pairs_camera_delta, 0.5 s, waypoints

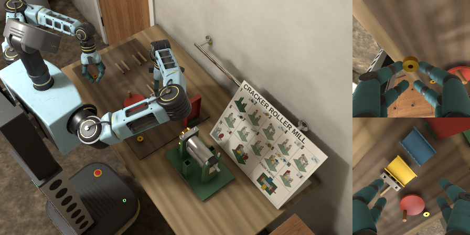R -58 -130 1485, 0 58 81, -9 81 -58, 92, tips 19 -54 131, 19 54 131, -19 55 132, -19 -54 131. L -368 -179 1572, 5 81 58, 99 -12 8, 22, tips 19 18 131, 19 -20 131, -19 -11 129, -19 12 129. Base. Camera 2119, -1 -57 -82

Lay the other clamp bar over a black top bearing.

R: position x=-41 y=-25 z=+127 rotation rx=+1.1 ry=+27.1 rz=+37.5 grip=+1 index index_x=+0 index_y=+0 index_z=+1 middle middle_x=+0 middle_y=+1 middle_z=+0 ring ring_x=+0 ring_y=+1 ring_z=+0 | L: position x=-1 y=-1 z=+0 rotation rx=-0.1 ry=+0.0 rz=-0.1 grip=-15 thumb thumb_x=+0 thumb_y=-4 thumb_z=-1 index index_x=+3 index_y=+7 index_z=-2 middle middle_x=+0 middle_y=-1 middle_z=+0 ring ring_x=+0 ring_y=+0 ring_z=+0 | base forward=+0 left=+0 turn_left=+0.0
